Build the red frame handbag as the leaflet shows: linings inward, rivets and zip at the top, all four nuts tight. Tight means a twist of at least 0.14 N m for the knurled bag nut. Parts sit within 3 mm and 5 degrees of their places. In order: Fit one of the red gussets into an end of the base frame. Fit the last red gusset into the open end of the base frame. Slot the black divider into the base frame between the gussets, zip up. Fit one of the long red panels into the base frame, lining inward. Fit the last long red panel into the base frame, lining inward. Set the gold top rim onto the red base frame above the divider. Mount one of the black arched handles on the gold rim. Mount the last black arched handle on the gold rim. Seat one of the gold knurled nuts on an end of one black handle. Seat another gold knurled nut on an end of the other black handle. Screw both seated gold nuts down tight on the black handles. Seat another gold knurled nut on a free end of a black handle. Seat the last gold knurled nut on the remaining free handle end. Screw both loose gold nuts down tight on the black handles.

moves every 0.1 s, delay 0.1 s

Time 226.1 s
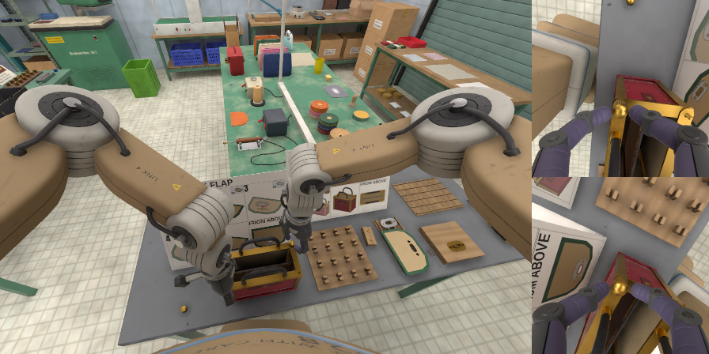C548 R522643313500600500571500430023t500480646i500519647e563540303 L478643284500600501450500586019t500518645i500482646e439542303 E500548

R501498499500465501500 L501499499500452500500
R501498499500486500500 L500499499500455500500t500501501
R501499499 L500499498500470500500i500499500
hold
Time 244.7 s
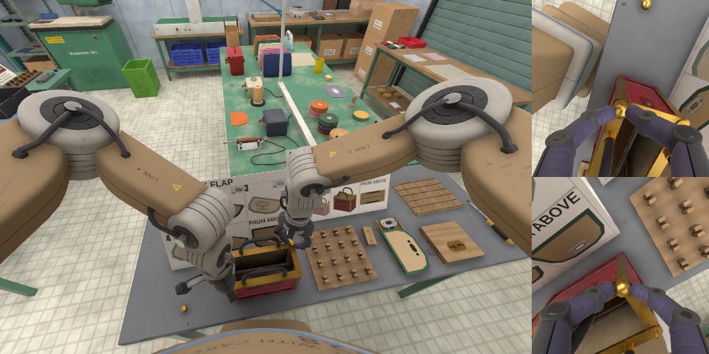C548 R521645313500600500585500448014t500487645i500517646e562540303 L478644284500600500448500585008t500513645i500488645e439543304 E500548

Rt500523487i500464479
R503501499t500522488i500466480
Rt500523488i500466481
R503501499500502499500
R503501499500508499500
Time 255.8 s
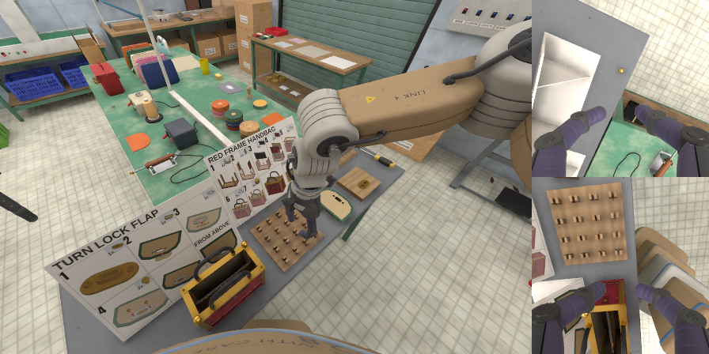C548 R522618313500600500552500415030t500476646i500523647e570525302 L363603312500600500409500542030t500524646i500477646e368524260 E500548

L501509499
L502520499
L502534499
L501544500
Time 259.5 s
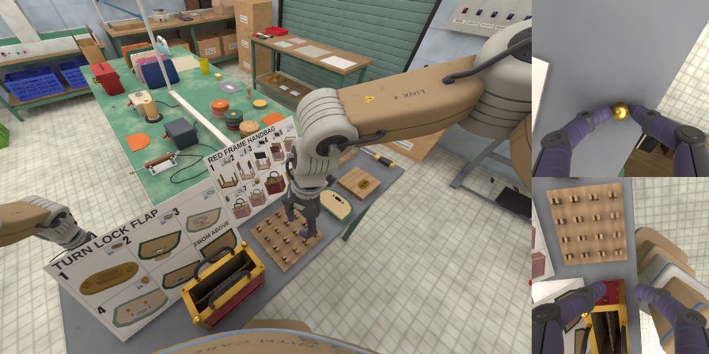C548 R522618313500600500552500415030t500476646i500523647e570524302 L363680314500600500409500542016t500517646i500484646e387571278 E500548

Lt500496500i500504500
Lt500498499i500503499
Lt500493497i500510496
Lt500489495i500517492
L502499498t500488495i500518492
hold
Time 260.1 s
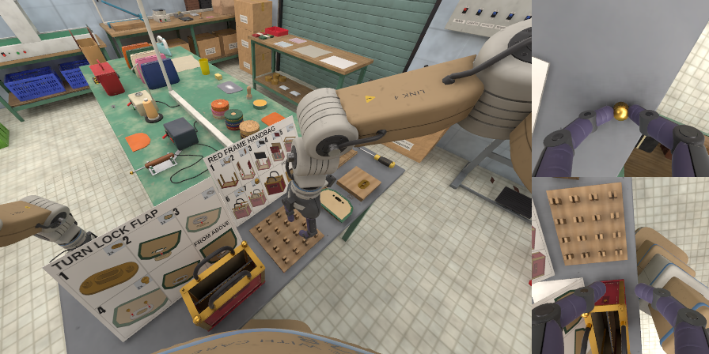C548 R522618313500600500552500415030t500476646i500523647e570524302 L363680314500600500409500542012t500515645i500487646e387571278 E500548

hold
L502490498
L503480498
L502470498
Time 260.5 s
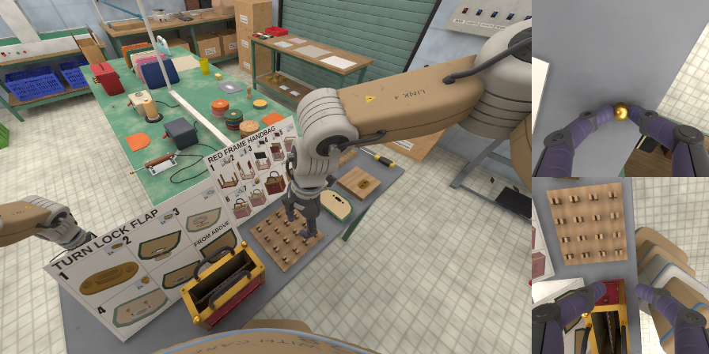C548 R522618313500600500552500415030t500476646i500523647e570524302 L363678314500600500409500542012t500515645i500487646e384568277 E500548

L502463497
L501454497
L501448498
L501444499
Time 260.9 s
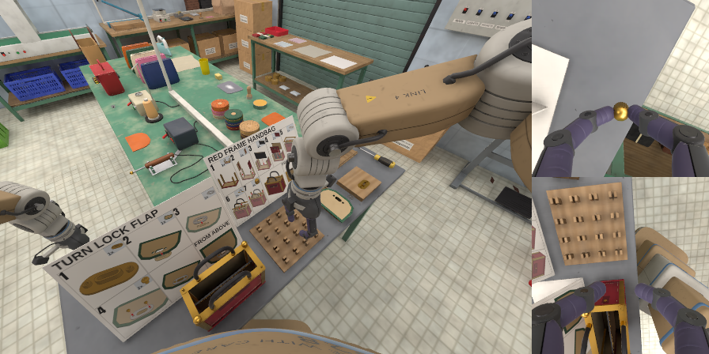C548 R522618313500600500552500415030t500476646i500523647e570524302 L363663314500600500409500542012t500515645i500487646e375553272 E500548

L501441498e488464489
L502441498e491468490
L501442498
L501443498
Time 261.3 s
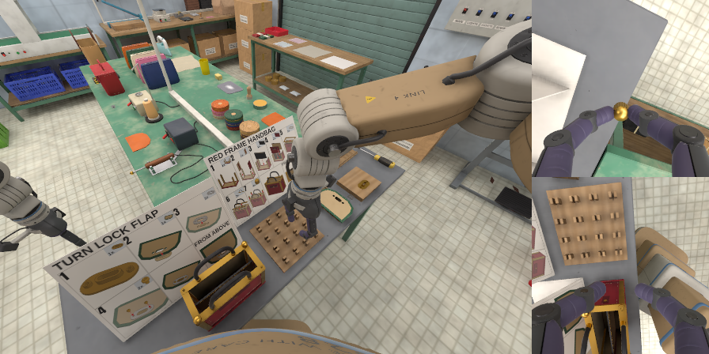C548 R522618313500600500552500415030t500476646i500523647e570525302 L363640314500600501409499542012t500515645i500487646e369540266 E500548

L501443499
L502442499
L502442498e503474500
L505442499e506467501
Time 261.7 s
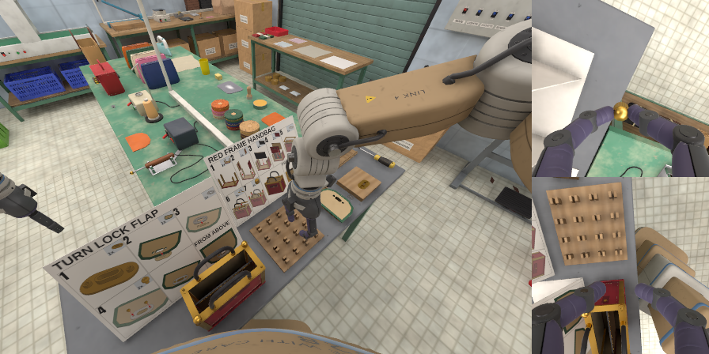C548 R522618313500600500552500415030t500476646i500523647e570525302 L363617314500600501409500542012t500515645i500487646e368531262 E500548

L509445499e510462504
L524459497499501500500e509469502
L541474496e507478501
L552491495499501500500e506489505
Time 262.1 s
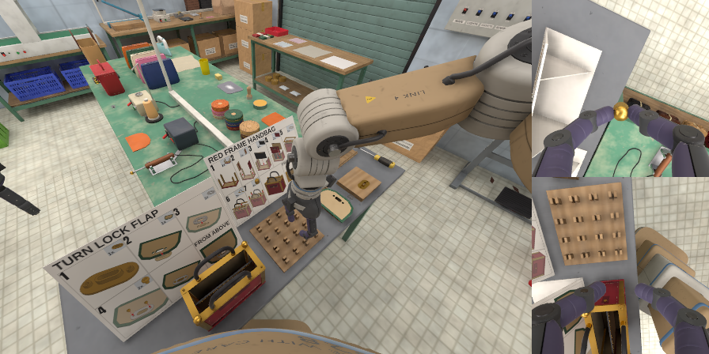C548 R522618313500600500552500415030t500476646i500523647e570525302 L370599313500600501410500543012t500515645i500487646e370519261 E500548

L555501495499502500500e507494510
L557506495e509496514
L557506495500502499500
L558506495
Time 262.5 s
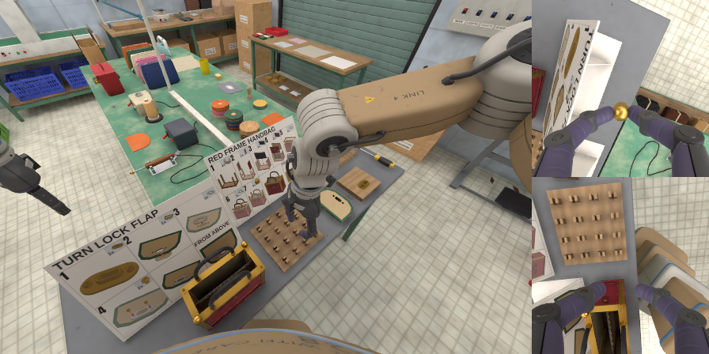C548 R522618313500600500552500415030t500476646i500523647e570525302 L391599312499600500411499545012t500515645i500487646e373517265 E500548

L559506495500502499500
L559506495
R501499498500499500500 L559506495499502498500e527494530
R501499496500494500500 L558506495499502498500e530494530
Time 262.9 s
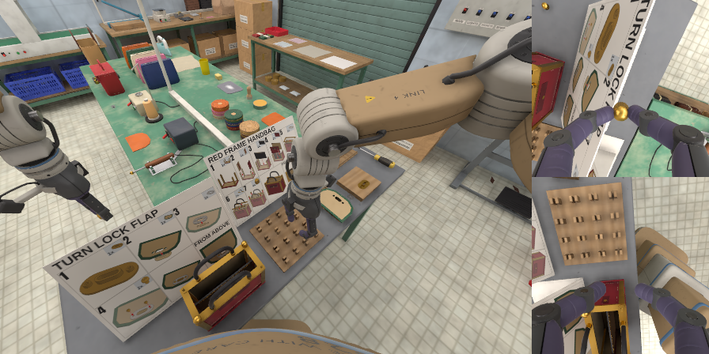C548 R522618313500600500552500415030t500476646i500523647e570524302 L414602311499600501412499547012t500515645i500487646e381515276 E500548

R501499493500488500500 L557506496500502499500e533496530
R501498491500483500500 L557506495500502499500e537499530
R501498491500482500500 L558506495500502499500e541501530
R501498491500482500500 L557506495500502499500e542501527
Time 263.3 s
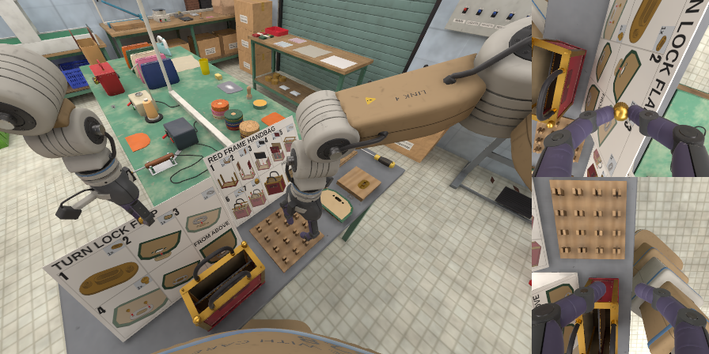C548 R522618310500600500567500426030t500476646i500523647e569523302 L437605309499600500413499550012t500515645i500487646e397513288 E500548

R501499491500482501500 L551505496
R501499491500483500500 L542504496500501499500
R501499492500486500500 L528502496500501499500
R500499494500492500500 L514500497
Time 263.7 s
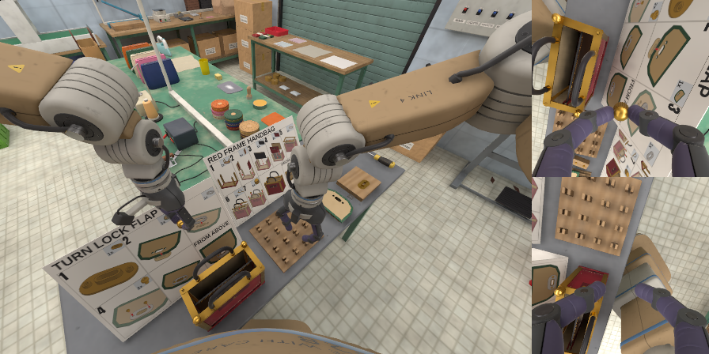C548 R522618307500600500583500444030t500476646i500523647e568522301 L455608308499600500414499551012t500515645i500487646e410514295 E500548

hold
L500499499
hold
hold
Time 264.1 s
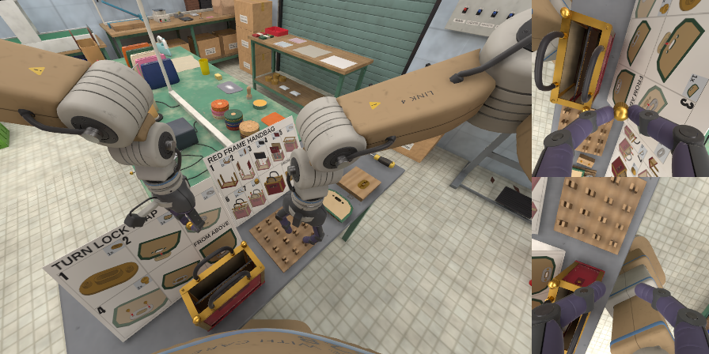C548 R522618307500600500585500448030t500476646i500523647e569522301 L458608308500600500414500551012t500515645i500487646e411514295 E500548

hold
hold
L500499499
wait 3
B499501504
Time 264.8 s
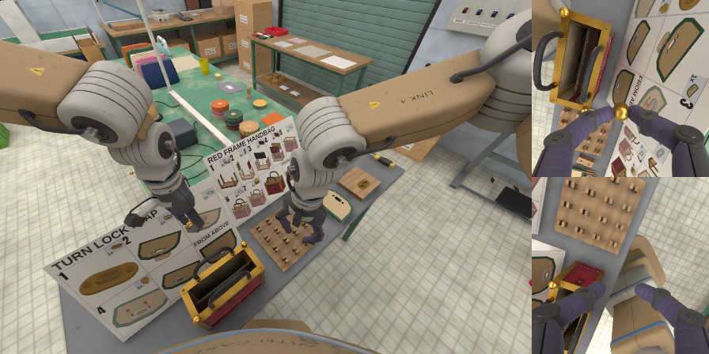C548 R522618307500600500585500448030t500476646i500523647e569522301 L457608308500600500414500551012t500515645i500487646e411514295 E500548

B495503514
B490505529
B485508545
R499498497 B480510557
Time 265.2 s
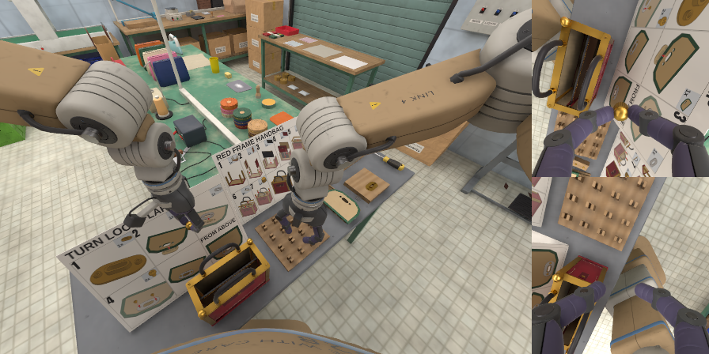C548 R522618306500600500585500448030t500476646i500523647e568522301 L457608307500600500414500551012t500515645i500487646e410514295 E500548

B476512567
B475513573
B474513575
B475513573
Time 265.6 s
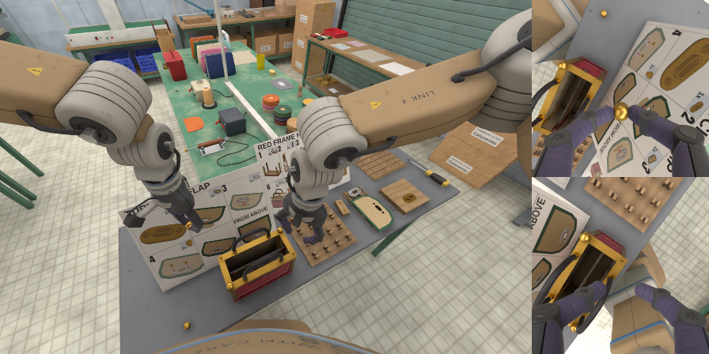C548 R522618306500600500585500448030t500476646i500523647e569522301 L458608308500600500414500551012t500515645i500487646e411514295 E500548

B477512567
B480510557
B484508544
B490506529
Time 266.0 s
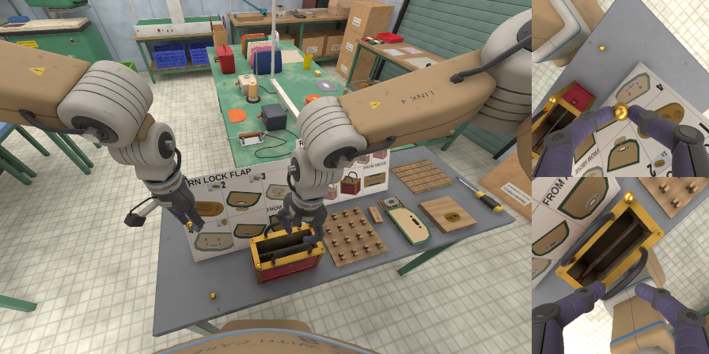C548 R522618307500600500585500448030t500476646i500523647e570522302 L458608308500600500414500551012t500515645i500487646e412514296 E500548

B496503514
B497503511
B496507521
B492512537
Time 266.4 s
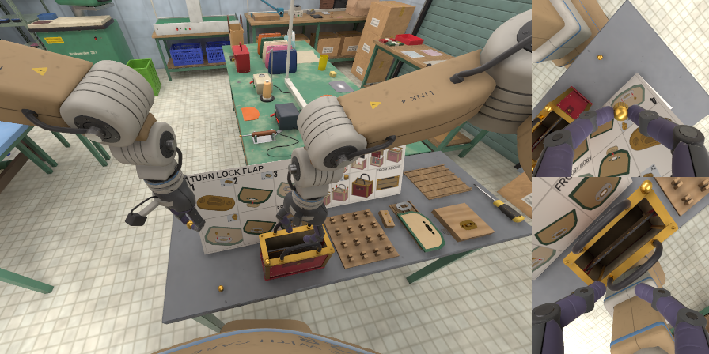C548 R522618307500600500585500448030t500476646i500523647e568522301 L457608308500600500414500551012t500515645i500487646e410514295 E500548

B489516551
B486519562
B485521569
B483523575
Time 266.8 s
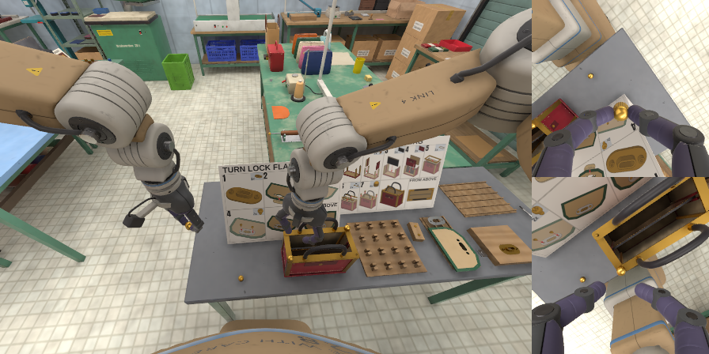C548 R522618306500600500585500448030t500476646i500523647e569522301 L457608308500600500414500551012t500515645i500487646e411514295 E500548

B483523575
B485522569
B487519561
B489515549
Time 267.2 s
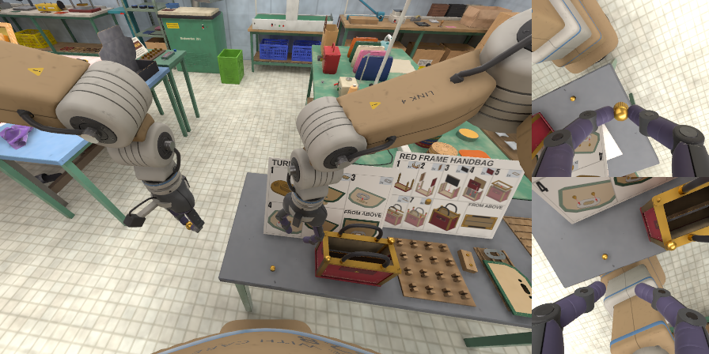C548 R522618307500600500585500448030t500476646i500523647e570522302 L458608308501600500414500551012t500515645i500487646e412514296 E500548

B492511535
B496507519
hold
hold
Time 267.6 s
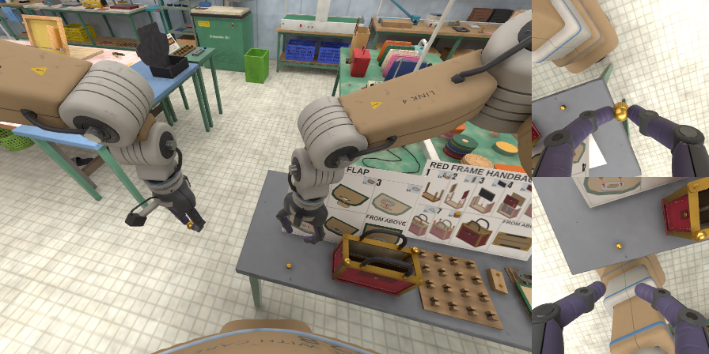C548 R523618307500600500585500448030t500476646i500523647e570522302 L458608308500600500414500551012t500515645i500487646e412514296 E500548

hold
hold
R500500498
R500508499
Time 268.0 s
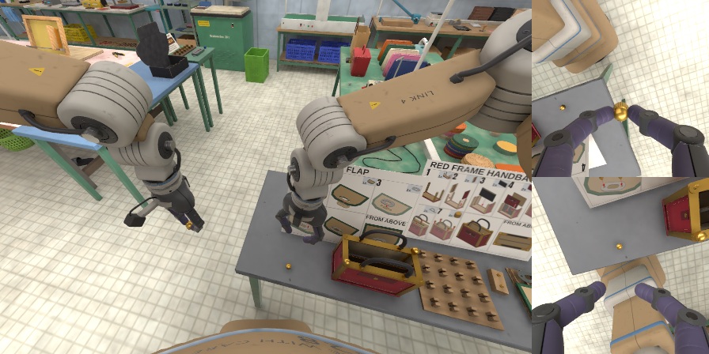C548 R522618307500600500585500448030t500476646i500523647e569522301 L457608308500600500414500551012t500515645i500487646e411514295 E500548

R501519499
R501532500
R501541500
R500547500
